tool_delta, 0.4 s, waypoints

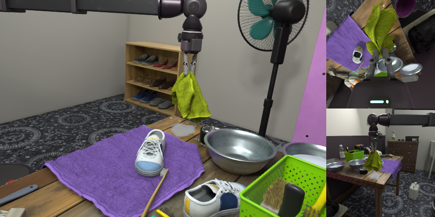R 93 162 833, 1 100 0, 95 0 32, 7. Camera 368, 2 33 94, 100 -6 0

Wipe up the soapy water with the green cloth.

R500500525500500500499
